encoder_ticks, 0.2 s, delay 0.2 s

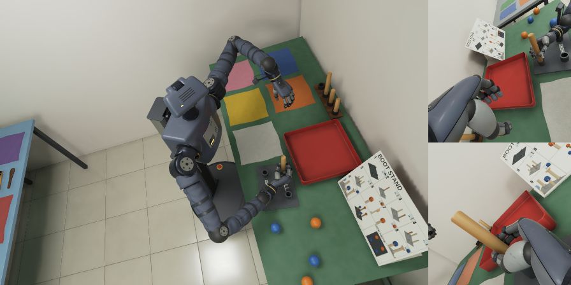R joints 51 41 -96 95 54 28 90, 462 24 100, -20 98 1, 98 20 1, 4, tips 16 38 123, 24 58 124, 5 56 124, -10 43 56, -22 42 51. L joints 106 90 -91 131 -85 65 -172, 402 294 273, 1 0 -100, -81 58 0, 50, tips 14 -14 124, 21 -79 126, 4 -79 125, -12 -80 122, -28 -82 110. Torso joints 698. Base. Camera 599 -633 1489, -33 43 -84, 93 31 -21
2626,2517,952,3134,2665,2364,3071,4,16,38,123,24,58,124,5,56,124,-10,43,56,-22,42,51,3257,3067,1012,3543,1083,2784,87,50,14,-14,124,21,-79,126,4,-79,125,-12,-80,122,-28,-82,110,698,0,0,2048

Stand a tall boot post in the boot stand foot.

2632,2521,938,3117,2657,2376,3089,0,18,48,118,22,53,122,7,52,122,-10,43,56,-21,41,52,3256,3060,1012,3541,1081,2785,92,50,15,-14,124,21,-79,125,4,-79,125,-12,-80,122,-28,-82,110,698,0,0,2048
